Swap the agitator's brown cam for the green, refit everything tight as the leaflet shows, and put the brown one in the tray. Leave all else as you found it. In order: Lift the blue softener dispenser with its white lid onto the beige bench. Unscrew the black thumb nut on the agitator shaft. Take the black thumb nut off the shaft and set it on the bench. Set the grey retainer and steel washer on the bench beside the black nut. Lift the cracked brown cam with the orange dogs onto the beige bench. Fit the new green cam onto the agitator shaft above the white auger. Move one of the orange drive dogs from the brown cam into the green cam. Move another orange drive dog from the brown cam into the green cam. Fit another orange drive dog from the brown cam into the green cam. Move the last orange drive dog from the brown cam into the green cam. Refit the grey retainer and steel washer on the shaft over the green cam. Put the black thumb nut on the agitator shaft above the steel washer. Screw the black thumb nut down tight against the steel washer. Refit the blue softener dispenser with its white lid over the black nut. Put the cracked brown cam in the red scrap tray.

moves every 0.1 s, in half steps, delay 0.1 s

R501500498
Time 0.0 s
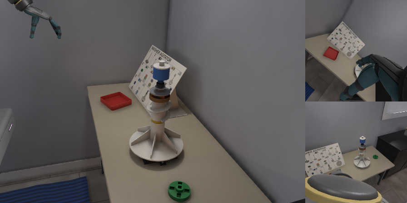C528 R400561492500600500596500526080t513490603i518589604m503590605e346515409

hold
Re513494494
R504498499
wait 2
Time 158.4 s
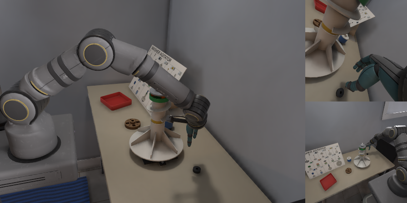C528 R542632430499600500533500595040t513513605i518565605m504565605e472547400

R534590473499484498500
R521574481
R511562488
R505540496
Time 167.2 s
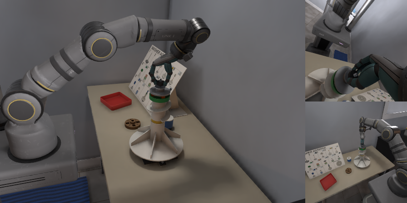C528 R512587451500600500405500530021t514522604i518556605m503556605e467544416

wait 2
Rt497514497i499493499m500494498
Rt498518495i499491498m500493498
Rt498519494i499490497m501493497e497500511
R500500500500506500500m501492497
R500500500500538500500e479474498
R500500500500578500500
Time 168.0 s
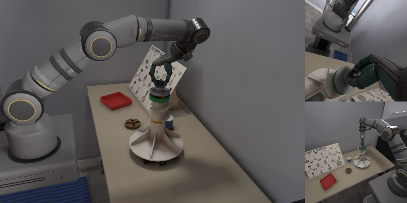C528 R512587451500600500405500531020t514522604i518555605m504556605e466544417

R500500500500614500500
R501500502500638500500
R501500502502648499500
R501500502502652499500
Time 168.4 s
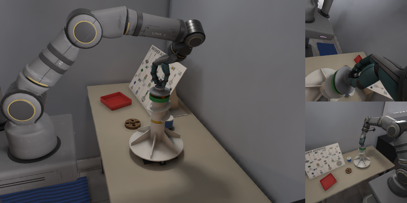C528 R512587451500600499436501577021t513522604i518555605m504556605e457533412

R502500501502652499500
R502500501500650500500
R504500499500640500500
R504502499500630500500
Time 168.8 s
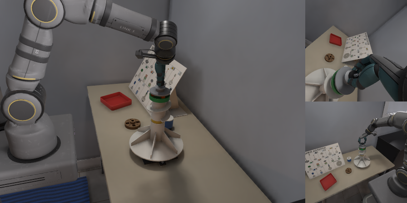C528 R512587452500600499520501598021t512522604i518555605m504556605e437522407

R503502497502620499500
R504502499501610498500
R504502499499602498500t502517495
R504502499500600500500
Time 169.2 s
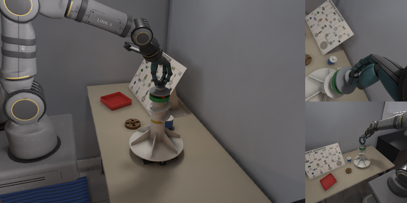C528 R512587452499600500580501560021t511523604i518556605m504558605e424519404

R505502496500604500500
R505500496499610498500
R505500496498620499500
R505500494498636499500
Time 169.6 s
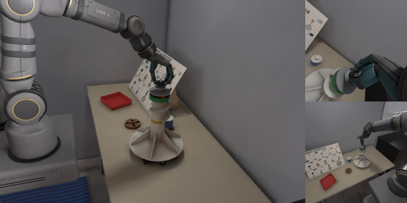C528 R512587453499600501600501504020t512523604i518556605m504558605e424519405

R505500494498646499500
R504500493496652499500e589544586
R502500493496654501500
R500500494498654501500
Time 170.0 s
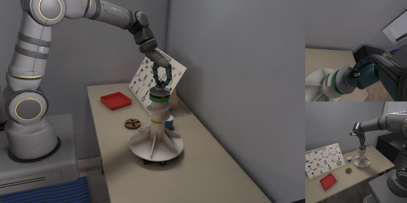C528 R513587452500600501571501430021t513523604i518555605m504557605e436523416

R498500494498626501500
R499500496498582501500
R497500497498544501500t501519494
R497500497500524500500
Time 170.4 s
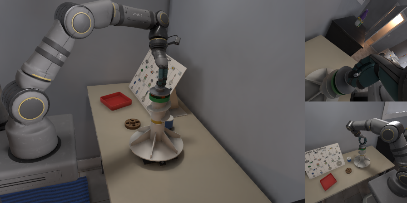C528 R513587452500600500503500400021t513522604i518555605m504556605e449534428

R498500499500518500500
R499500498500516500500
R499500498501516502500
R499500498500516500500
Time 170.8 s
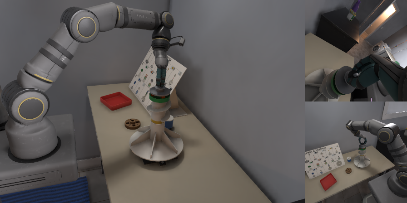C528 R513587452500600500489500401020t514522604i518555605m504556605e452536429

R498500499500518500500
R498500499500518500500
R499500498501518502500
R499500498501516502500
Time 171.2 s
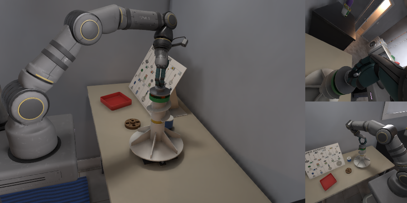C528 R513587452501600499480499402021t514522604i518555605m504556605e454538430

R499500498500516500500
R498500499502516499500
R497506497501518502500
R498512492499518504500e495518531
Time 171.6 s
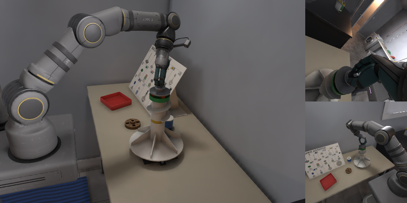C528 R513587452500600499469499405021t514522604i518555605m504556605e456541431

R499504496501518502500t500516495i499492498m500493497e479524555
R498498501501512498500t500508499i500498500m500498500e472520552
Rt500501500i500502501m500502501
Rt499500500i500502500m500502501
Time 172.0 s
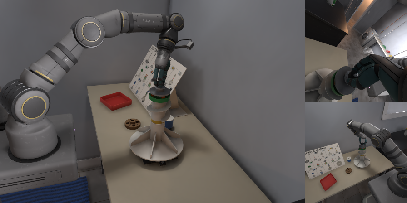C528 R513587451500600499459499409021t514521604i518554605m504555604e454544438

R499500498502496499500t500499500i500502500m500502500
R499500498502460499500t499499500i500503500m500503500
R501500498502412499500t499496500i500505500m500505500
R499500498500370500500i500505500
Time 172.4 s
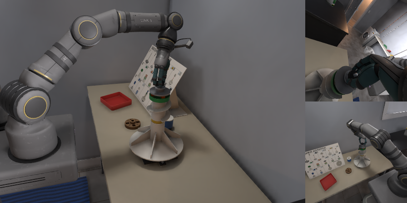C528 R513587451501600500459500409025t514519605i518557605m504557605e451543439

R500498500498352501500t499496500m500503500
R500500500498346501500t499499500
R501500502500346500500
R501500502500346500500
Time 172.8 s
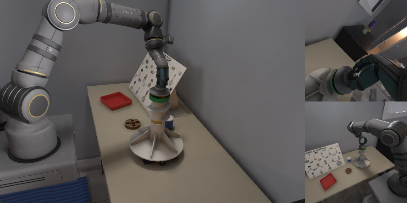C528 R513587451500600501529500404034t513515605i518562605m504562605e436529430

R499500502500348500500
R498498501499358498500
R498498501502370499500
R500498500502382499500
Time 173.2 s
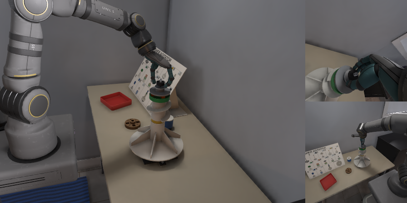C528 R513588452499600500593501463034t513516605i518562605m504562605e426520411

R500498500502392499500
R501498498501400498500
R503498497499404498500
R503500497499400498500
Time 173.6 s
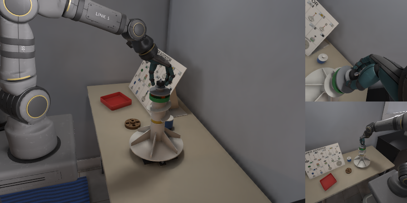C528 R512588452498600500593501538034t513516605i518562605m504562605e424519403

R502498499502396499500
R502496501502388499500
R501496502504374499500
R501498502504360499500
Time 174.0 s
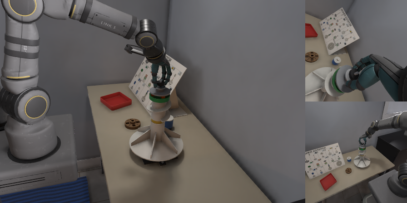C528 R512588451498600499562502578034t513516605i518562605m504562605e428520407

R501500502504350499500
R502500499502346499500e617568562
R501500498501346502500
R499502496501356502500t500505500i500496500m500497500
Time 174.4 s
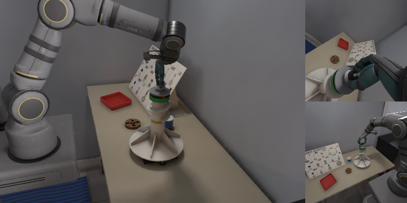C528 R512587452501600499475501597034t513516605i518562605m504562605e445527418

R499502496501394502500t500506500i500495500m500495500
R499500496501436502500t500506500i500495500m500495500
R499500498501466502500t500506500i500495500m500495500
R499500498500476500500t500500499i500495500m500495500
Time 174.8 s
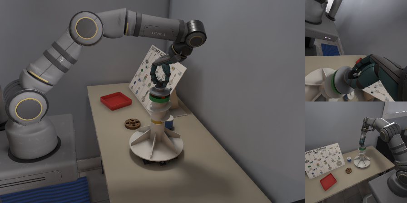C528 R512587452500600500419500559026t513520605i518558605m504558605e459539423

R499500498500478500500t500503499i500499499m500499499
R499500498500478500500t500510497i499495498m500498498
R499500498498478501500t500518495i499491497m500496498
R500500500500478500500t501521494i499489497m500494498
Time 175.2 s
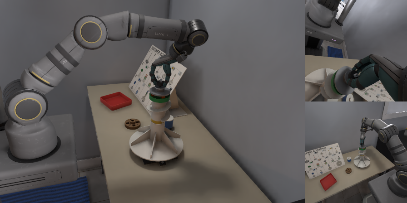C528 R512587451500600500412500547023t514520604i518556605m504557605e461541424

R500500500500478500500t500519494e514510491
R498500501500478500500e518506478
R500500500500478500500e521506466
R498504501499478502500e528512460
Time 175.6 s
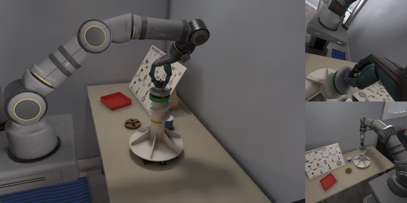C528 R512588451500600500407500536020t515522604i517555605m503556605e463543423

R498502501498478501500e533518450
R500498500500484500500e525518453
R500496500501492498500
Rt498519494i500491497
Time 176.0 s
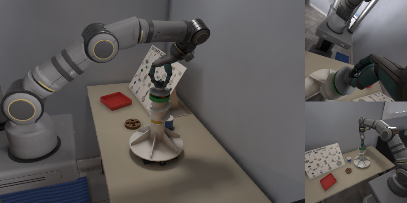C528 R512588451499600499403500524020t514522604i517554605m503555604e468545416

hold
hold
R498498501500506500500
R499498502500544500500
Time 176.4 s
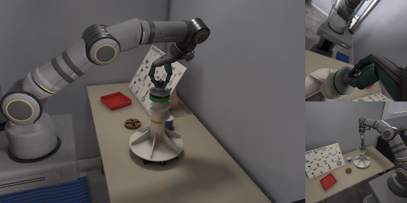C528 R512588451500600499403500523020t514522604i518554605m503556605e469546414

R499498502502586499500
R499498502502624499500
R499498504502644499500
R501498504500652500500
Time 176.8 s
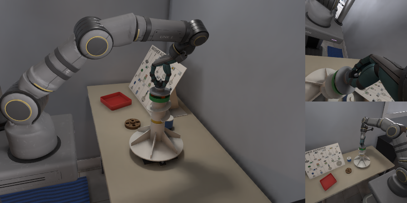C528 R512588451500600499413501550020t513522604i518554605m503556605e463538408

R501498504500652500500
R503498503500652500500
R504498501502652499500
R504498499502644499500
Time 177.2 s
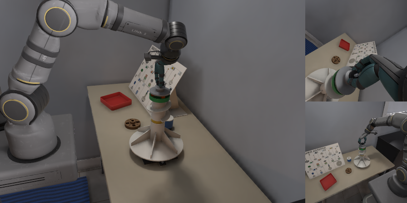C528 R512588452499600499483501599021t512522604i518554605m503556605e444524403

R506500498501636498500
R505500496499624498500
R505500496499612498500
R505500496500604500500
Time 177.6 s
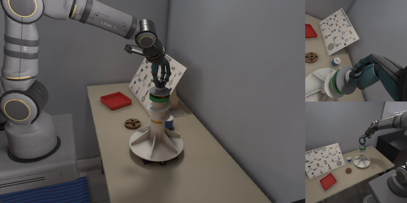C528 R512588452499600499562501578021t512523604i518555605m503557605e426519404

R505500496500600500500t501516495m501491497
R505500496500602500500
R506498494499604498500
R504498493498616499500
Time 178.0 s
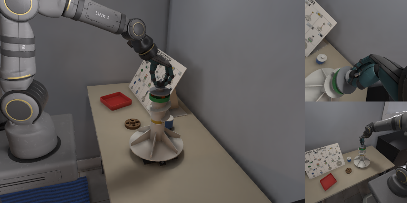C528 R512588453498600501598501521021t512523604i518555605m504558605e423519405

R504498493498632499500
R504498493498646499500
R503498491498652499500
R501498491498654499500
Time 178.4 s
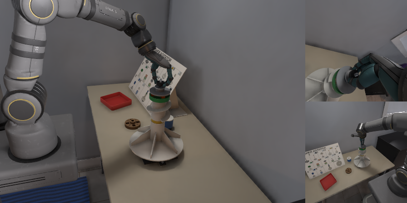C528 R513588453499600502592502460021t512523604i518556605m504558605e434521410

R500500492496654501500t501517495m500492498
R498500492496630501500
R496500493497594503500
R496498495499560502500
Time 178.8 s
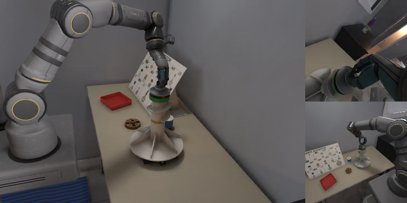C528 R514588452501600502526501404021t513522604i518555605m504557605e451531421

R496498495499544502500
R496498495499538502500
R497500497499538502500
R497500497499538502500
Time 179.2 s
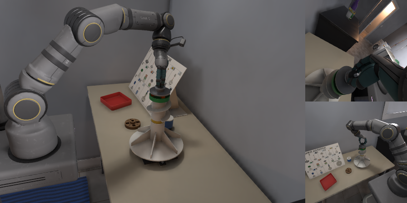C528 R513588452501600500486501401021t514522604i518554605m504556605e456537424

R494502495499538502500e503522530
R494500495501532502500t500511498i499495499m500497499e487516546
R495500497500524500500t500501500i500499500m500499500e477514553
R498498499500516500500t500500499i500501500m500501500e480512544
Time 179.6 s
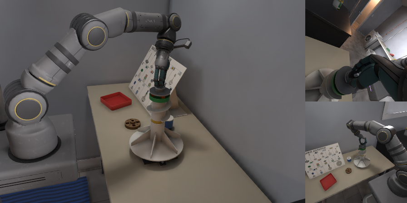C528 R513588451501600500464500407021t514521605i518554605m504555605e458541429

Rt500500499i500502500m500503500
R498498501501480502500t500499500i500503500m500503500
R500498500500430500500t500499500i500503500m500503500
R500498500500386500500t499496500i500506500m500505500
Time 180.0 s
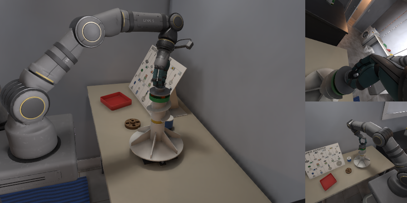C528 R513588451501600500460500408026t514519604i518556605m504558605e455542434

R500498500500358500500t499497500
R500498500498348501500
R500498500498346501500t499500500
R499500502499346498500m499500500
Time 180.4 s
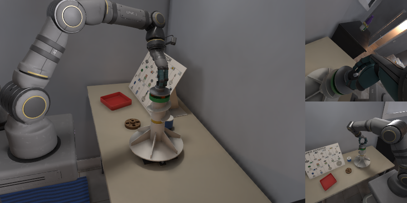C528 R513588451500600501520501402033t514516604i518562605m504562605e441529427

R499500502500348500500i499500500
R498500501500354500500
R498500501500364500500
R498500501502374499500
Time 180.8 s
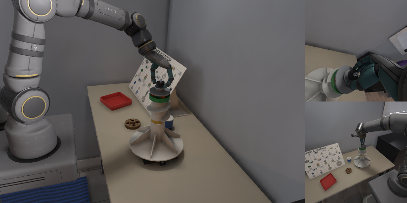C528 R513588452499600500590501456034t513516604i518562605m503563605e428520411

R500498500502386499500
R502498499501396498500
R503498497501404498500
R503498497501402498500
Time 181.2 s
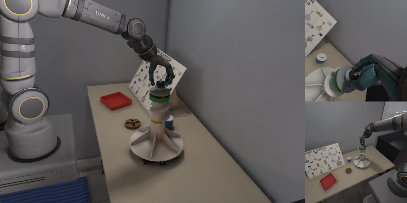C528 R512588452498600500594502534034t513516604i517562605m503563605e423519404

R504498499502396499500
R502498501502388499500
R502498501502374499500
R502498499502360499500
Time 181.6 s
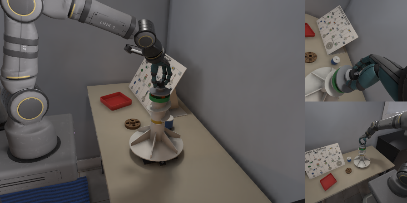C528 R512588452499600499566502575034t513516604i517562605m503563605e428519406

R502498499502350499500
R499500498502348499500
R499500498502346501500
R499500496501352502500t500502500i500499500m500498500
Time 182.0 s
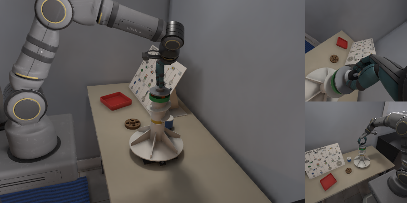C528 R512587452500600499491501600034t513516604i517562605m503563605e445526413

R501500496501386502500t500505500i500496500m500495500
R499500496501426502500
R499500496501458502500t500505500i500496500m500495500
R499500498500472500500t500499500i500496500m500495500
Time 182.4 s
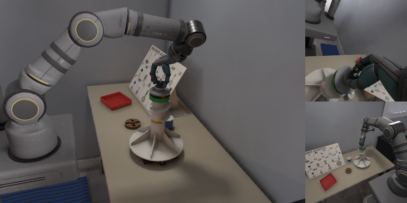C528 R512588452500600500420500560027t513519605i517559605m503559605e460537418

R500498500500476500500i500496500m501500500
R500500500500476500500t500501500i500501501m500499500
R501500498500476500500t500509498i500498499m500498499
R501500498500476500500t501515497i500494498m500495498
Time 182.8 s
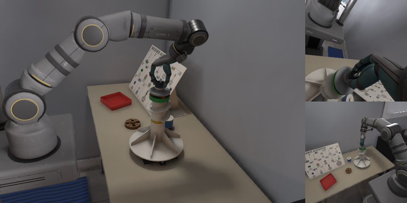C528 R512588451500600500411500546026t513518605i517557605m504557605e462540419

R500500500500476500500t500511497i500495498
R498500501500476500500t500511497i500494498
R498502501499476502500t500513497i500494499m500495499e521518485
R498500501498476501500t499516495i500492498m500495498e530522461
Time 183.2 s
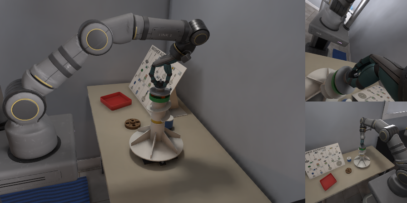C528 R512588451500600500406500533022t514521604i518555604m503556605e464543421

R499498498500482500500t499519495i500492498m501495499
Re515510473
R500496500
Rm500494498
